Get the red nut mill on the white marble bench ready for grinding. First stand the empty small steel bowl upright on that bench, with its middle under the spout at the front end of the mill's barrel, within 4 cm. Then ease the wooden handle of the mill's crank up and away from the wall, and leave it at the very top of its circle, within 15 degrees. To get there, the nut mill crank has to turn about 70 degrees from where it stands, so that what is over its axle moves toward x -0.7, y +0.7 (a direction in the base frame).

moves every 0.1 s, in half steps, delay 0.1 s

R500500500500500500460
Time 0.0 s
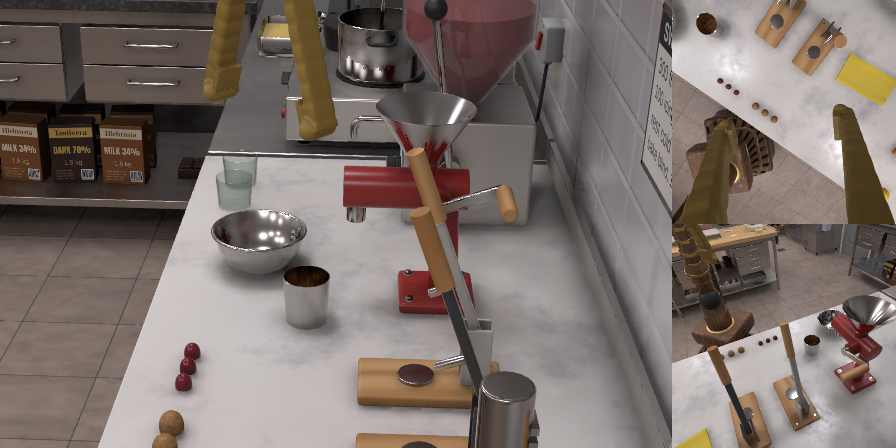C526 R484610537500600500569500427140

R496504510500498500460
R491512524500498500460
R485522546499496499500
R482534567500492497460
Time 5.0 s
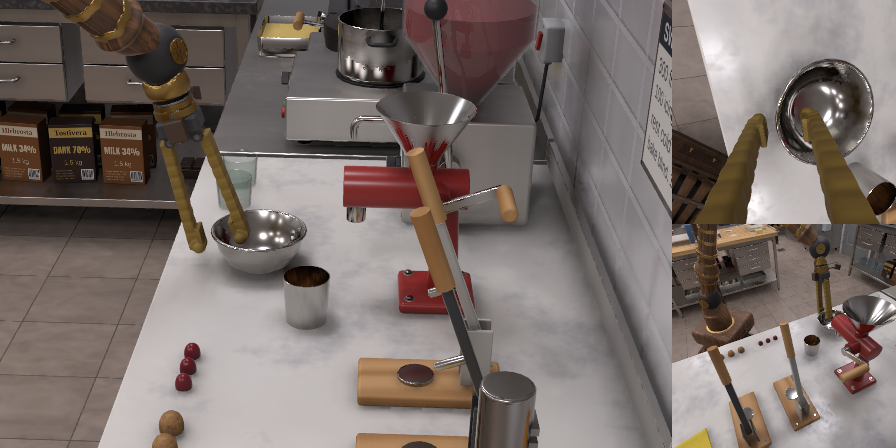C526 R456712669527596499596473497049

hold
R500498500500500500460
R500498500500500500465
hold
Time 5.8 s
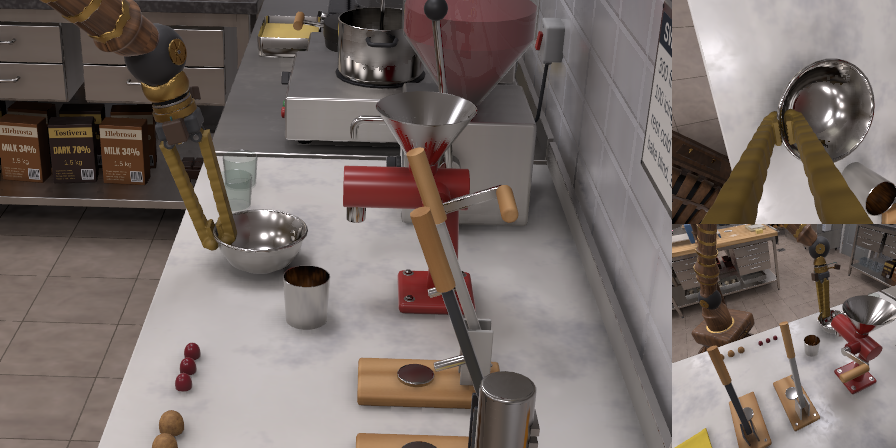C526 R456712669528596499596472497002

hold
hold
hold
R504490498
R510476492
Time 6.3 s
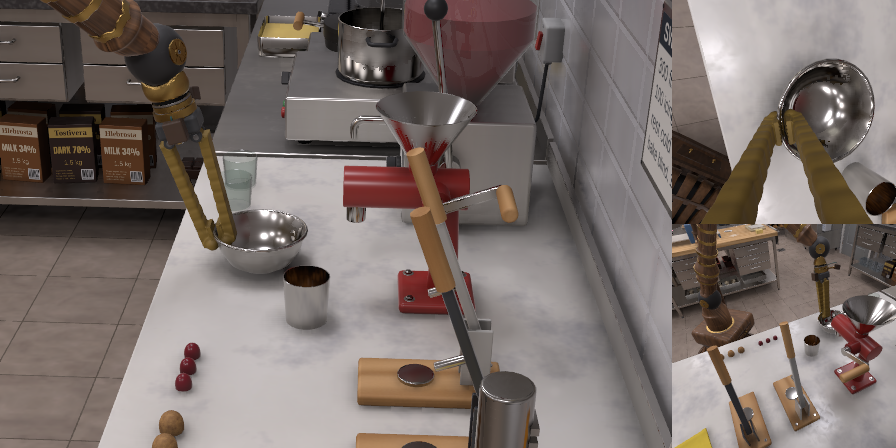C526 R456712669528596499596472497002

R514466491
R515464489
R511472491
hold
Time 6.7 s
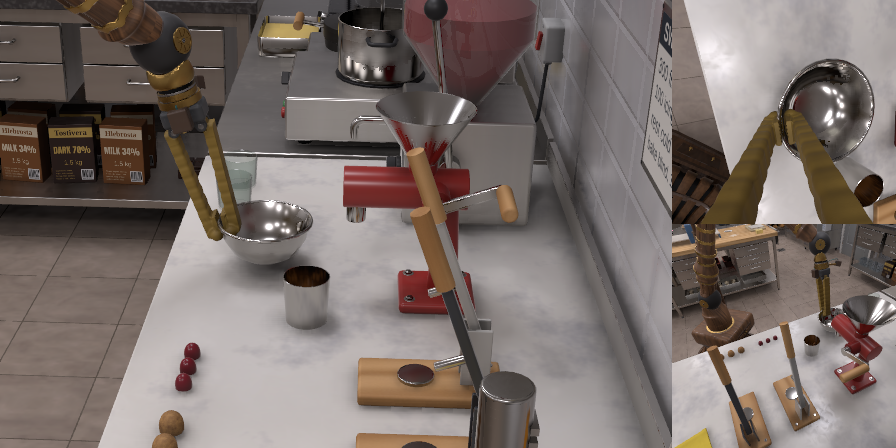C526 R458706667527596500596473497001

hold
hold
R517498494
R535498486
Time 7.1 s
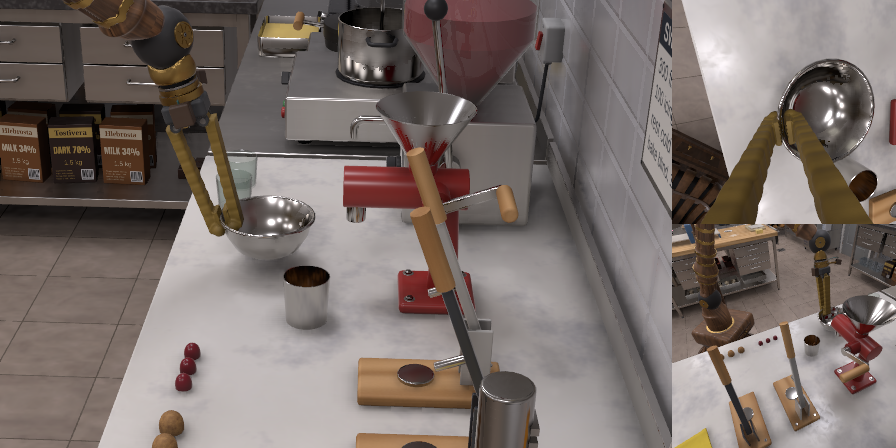C526 R459705667528596499596472497001

R557500476
R576500469
R587500463
R591500459
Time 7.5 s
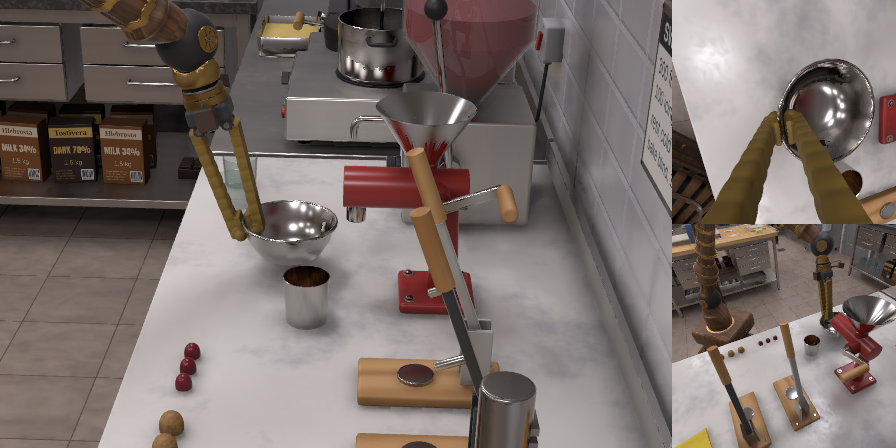C526 R473705661527596500596473497001

R591504456
R584508458
R562520464
R537532474
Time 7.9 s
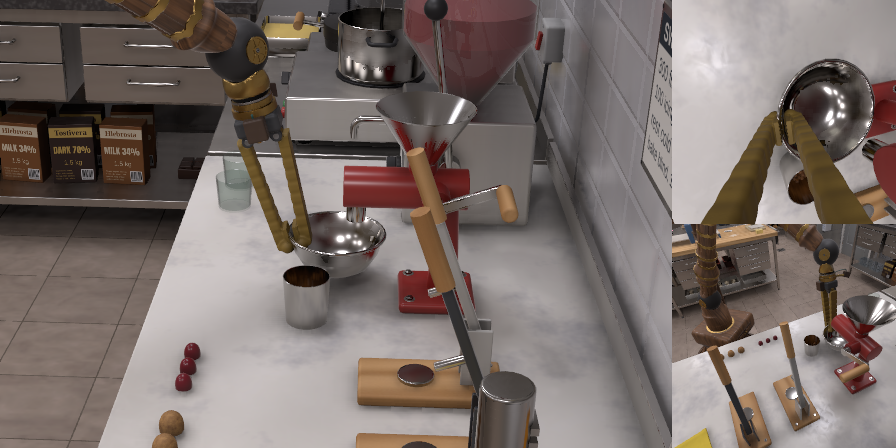C526 R492706652526596500596474497001

R518530486
R504520496
R499510499
hold
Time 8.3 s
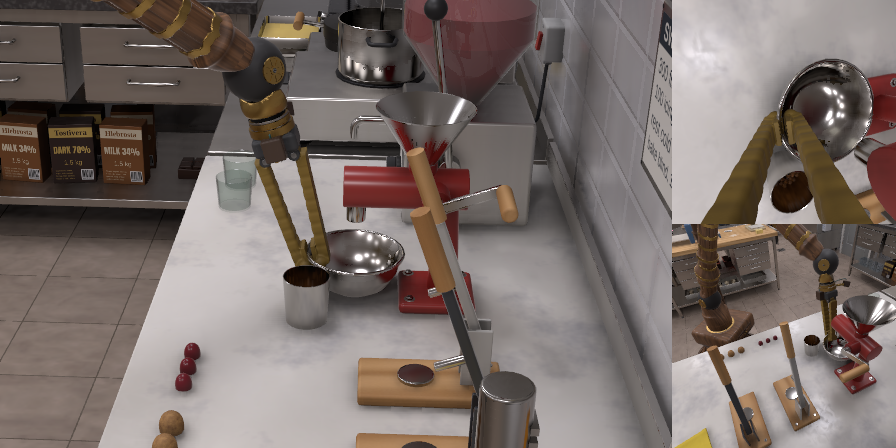C526 R495712650528596499596472497002

hold
R500500500500500500540
R500500500500500500540
R500500500500500500540
R500500500500500500540
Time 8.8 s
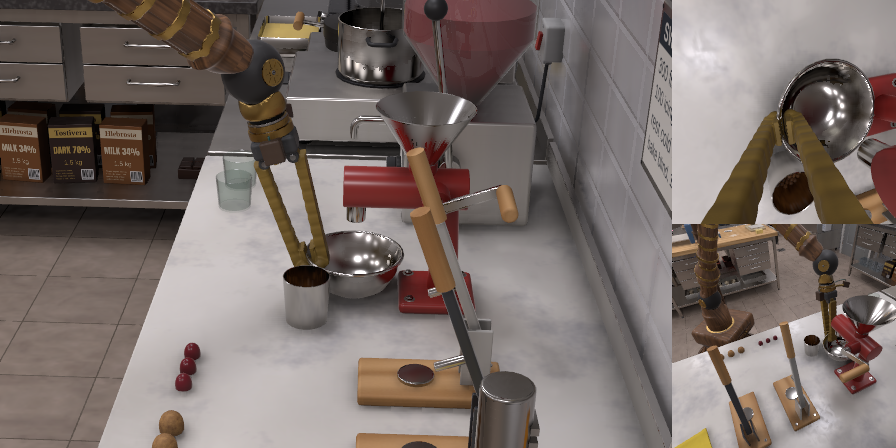C526 R495712650528596499596472497007

R500500500500500500540
R500498500500500500535
hold
hold
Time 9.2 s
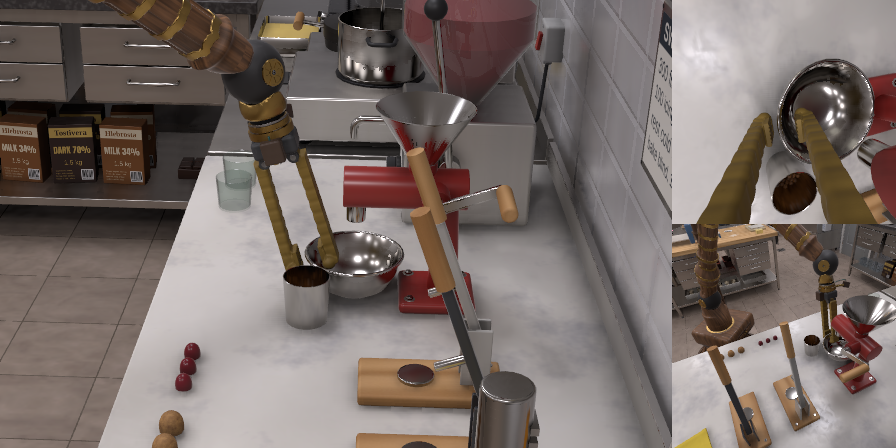C526 R495712650528596499596472497037

hold
hold
R499498501
R492482500
R483462501
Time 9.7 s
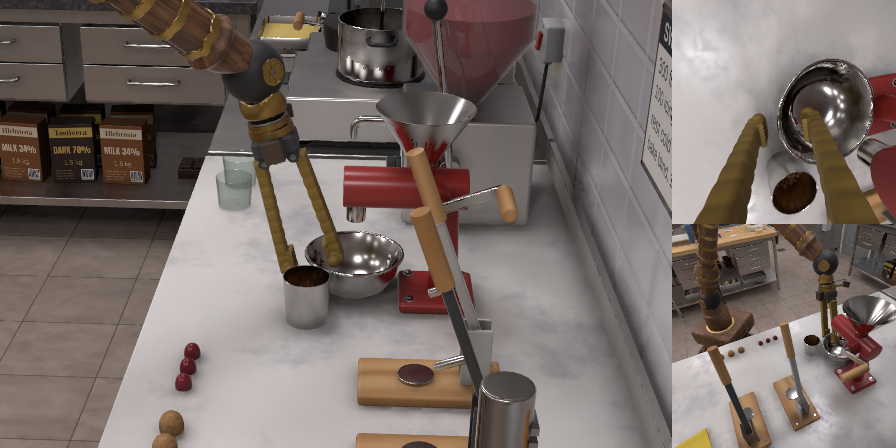C526 R495712650528596499596472497050

R473436500
R466418496
R469408475
R479412449
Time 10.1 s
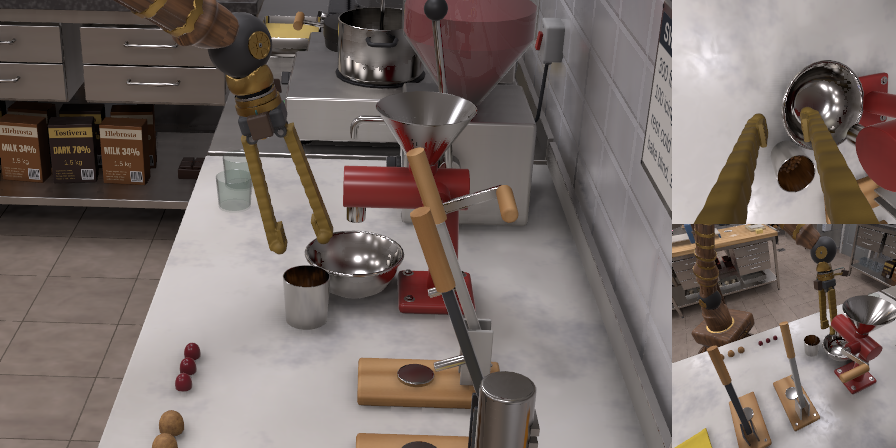C526 R489697649528596499596472497050

R494424427
R506436413
R515442406
R521446406
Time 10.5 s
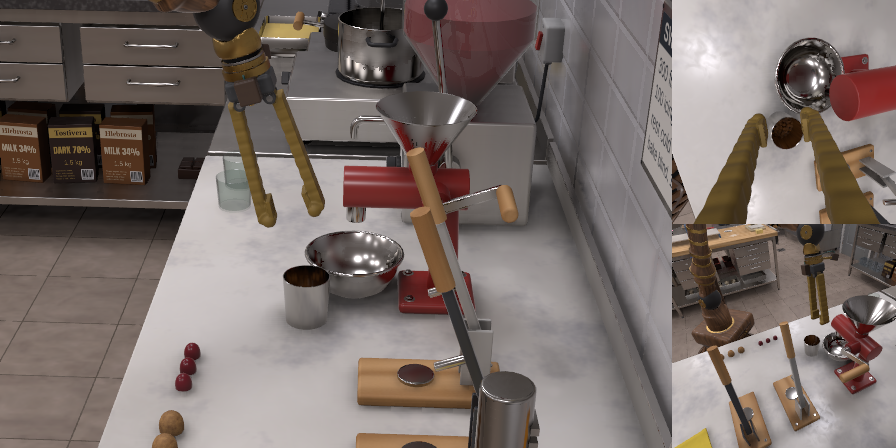C526 R488682633528596500596472497050

R536448413
R555446425
R575448441
R590452460
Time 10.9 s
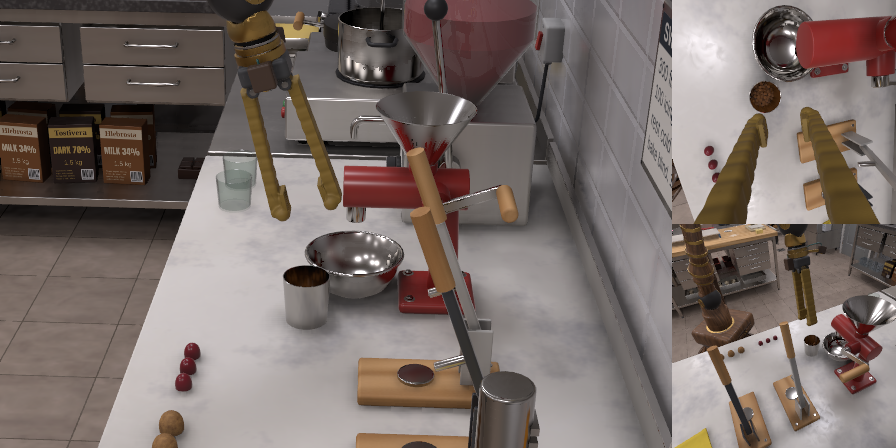C526 R497670615527596501596473497050

R601458475
R604462487
R605466495
R606466499
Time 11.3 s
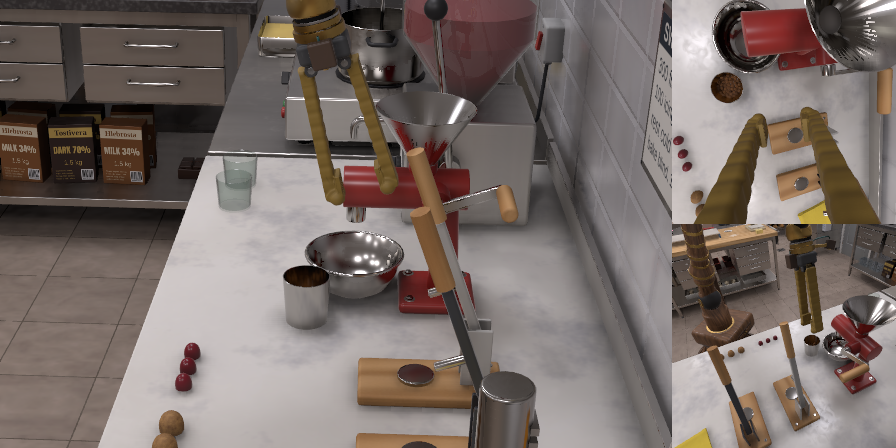C526 R516662610527596500596473497050

R608466501
R608468503
R609478502
R610492500
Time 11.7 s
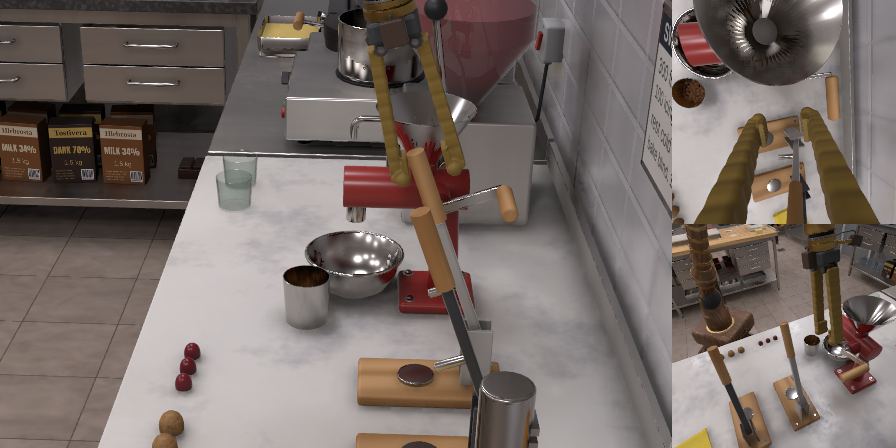C526 R541654610526596499596474497050

R600524499
R585552502
R558568501
R533566500
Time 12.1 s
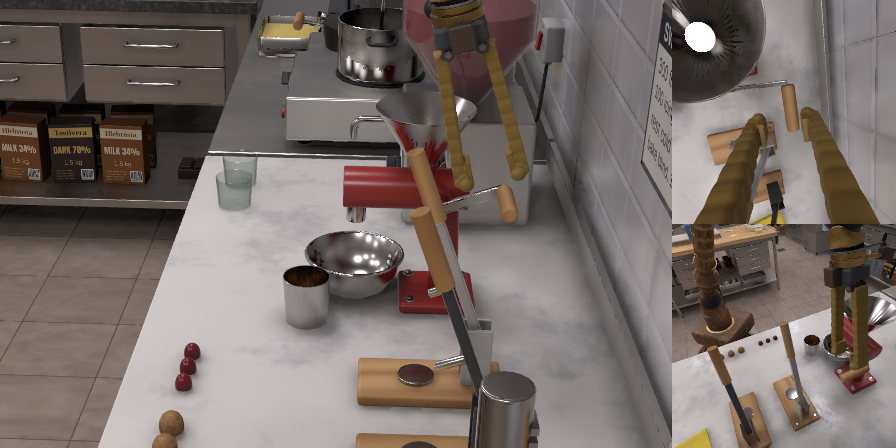C526 R559658610526597499596474497050

R516552501
R510536501
R504520501
hold
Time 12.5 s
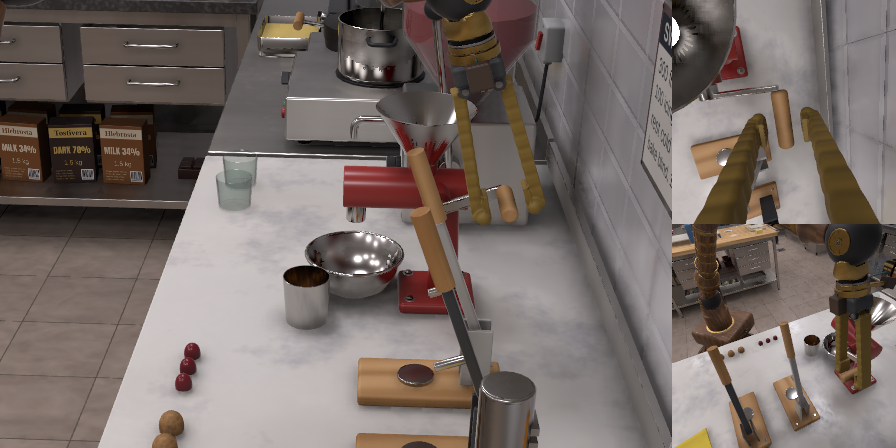C526 R565670610527596499596473497050

hold
hold
R500500500500500500467
hold
hold
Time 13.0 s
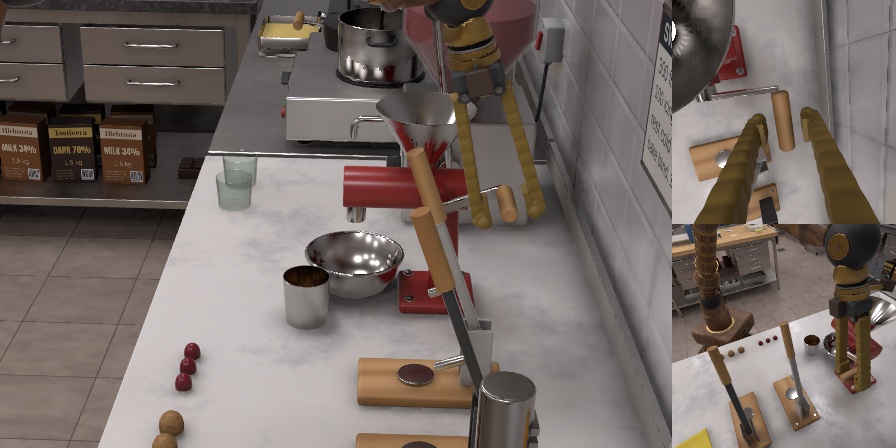C526 R565671610527596499596473497050

R500498500
hold
hold
hold
